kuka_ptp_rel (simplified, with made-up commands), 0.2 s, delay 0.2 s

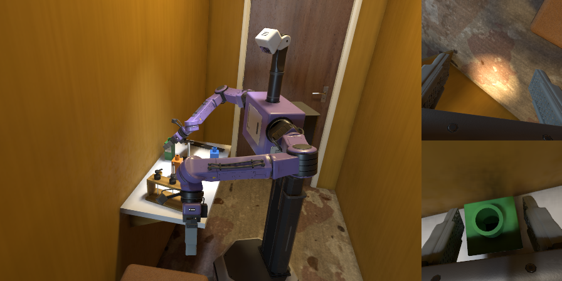R joints 72 75 81 120 1 77 73, 525 -368 98, 64 -31 -70, -43 -90 0, 70. L joints 137 74 39 86 42 102 -29, 501 610 256, 6 46 -89, -7 -88 -46, 94. Torso joints 814. Base. Camera 581 1222 879, -18 -89 -43, -98 17 5

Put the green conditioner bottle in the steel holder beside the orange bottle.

R: PTP_REL {A1 0.01, A2 -0.02, A3 -0.01, A4 -0.08, A5 0.06, A6 -0.08, A7 0.01}
L: PTP_REL {A1 -0.06, A2 -0.09, A3 0.02, A4 -0.04, A5 0.05, A6 -0.01, A7 0.04}
